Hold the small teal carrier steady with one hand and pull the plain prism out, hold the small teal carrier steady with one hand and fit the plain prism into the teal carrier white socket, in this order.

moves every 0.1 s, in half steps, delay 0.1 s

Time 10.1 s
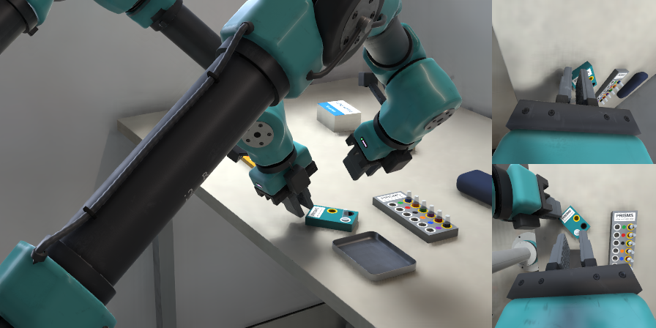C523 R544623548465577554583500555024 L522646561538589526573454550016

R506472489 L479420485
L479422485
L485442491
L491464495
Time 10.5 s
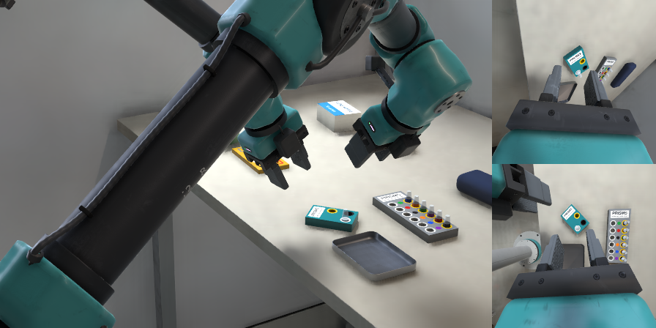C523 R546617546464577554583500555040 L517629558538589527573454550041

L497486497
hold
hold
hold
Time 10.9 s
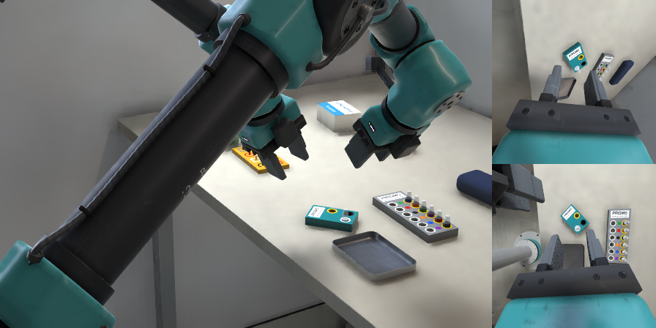C523 R546617546464577554583500555040 L517627557538589526573454550041

hold
hold
hold
hold
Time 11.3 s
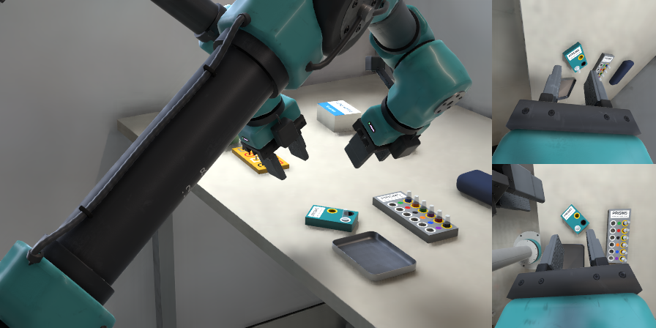C523 R546617546464577554583500555040 L517627557538589526573454550041

hold
hold
hold
hold
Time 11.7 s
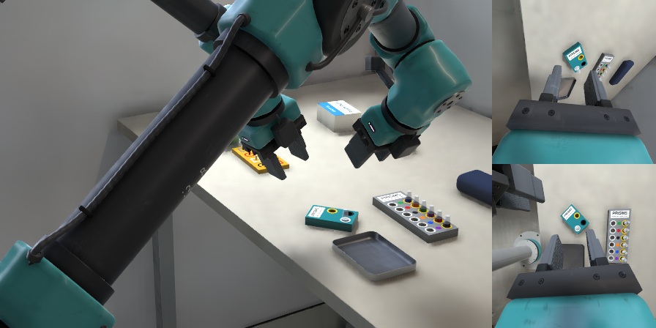C523 R546617546464577554583500555040 L517627557538589526573454550041

done
